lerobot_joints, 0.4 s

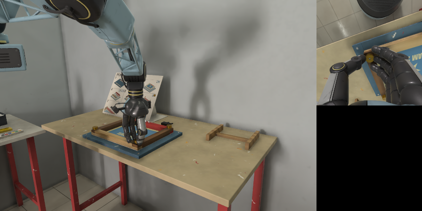R joints 68 87 60 122 76 -63 148, 536 -121 67, -1 2 -100, 1 100 2, 20, tips 0 -21 176, 30 15 177, 0 22 179, -30 15 177. Torso joints 777. Camera 168 -948 433, 48 84 -25, 86 -50 -2
{"j1.pos": 67.7, "j2.pos": 87.3, "j3.pos": 60.1, "j4.pos": 122.5, "j5.pos": 76.3, "j6.pos": -62.9, "j7.pos": 147.5, "grip.pos": 13, "thumb_x.pos": 0.0, "thumb_y.pos": -21.2, "thumb_z.pos": 175.7, "index_x.pos": 30.3, "index_y.pos": 14.6, "index_z.pos": 177.1, "middle_x.pos": 0.0, "middle_y.pos": 22.0, "middle_z.pos": 179.0, "ring_x.pos": -30.3, "ring_y.pos": 14.6, "ring_z.pos": 177.1, "t1.pos": 777.1}

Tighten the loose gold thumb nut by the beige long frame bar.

{"j1.pos": 68.6, "j2.pos": 88.2, "j3.pos": 61.1, "j4.pos": 123.0, "j5.pos": 75.4, "j6.pos": -64.2, "j7.pos": 159.2, "grip.pos": 3, "thumb_x.pos": 0.0, "thumb_y.pos": -18.2, "thumb_z.pos": 174.7, "index_x.pos": 30.3, "index_y.pos": 15.6, "index_z.pos": 177.1, "middle_x.pos": 0.0, "middle_y.pos": 15.0, "middle_z.pos": 177.0, "ring_x.pos": -30.3, "ring_y.pos": 15.6, "ring_z.pos": 177.1, "t1.pos": 774.0}
